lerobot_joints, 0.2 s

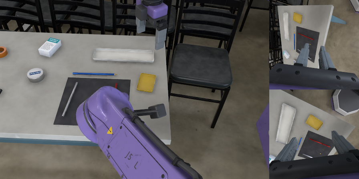R joints 157 -17 -38 103 52 -83 -56, 445 -391 209, -1 0 -100, -61 79 1, 94. L joints 133 15 53 90 -3 -53 52, 500 -78 193, 0 -60 -80, 0 80 -60, 30. Torso joints 704. Camera 434 296 693, 6 -68 -73, -100 -10 1
{"right_j1.pos": 156.9, "right_j2.pos": -16.7, "right_j3.pos": -37.9, "right_j4.pos": 103.5, "right_j5.pos": 51.9, "right_j6.pos": -83.0, "right_j7.pos": -56.5, "right_grip.pos": 100, "left_j1.pos": 132.5, "left_j2.pos": 15.0, "left_j3.pos": 53.4, "left_j4.pos": 89.8, "left_j5.pos": -3.2, "left_j6.pos": -53.3, "left_j7.pos": 52.3, "left_grip.pos": 32, "t1.pos": 704.2}

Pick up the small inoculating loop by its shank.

{"right_j1.pos": 151.8, "right_j2.pos": -13.8, "right_j3.pos": -27.2, "right_j4.pos": 98.4, "right_j5.pos": 47.6, "right_j6.pos": -74.8, "right_j7.pos": -65.5, "right_grip.pos": 100, "left_j1.pos": 120.8, "left_j2.pos": 26.6, "left_j3.pos": 59.5, "left_j4.pos": 95.1, "left_j5.pos": -4.0, "left_j6.pos": -41.3, "left_j7.pos": 36.9, "left_grip.pos": 32, "t1.pos": 704.1}
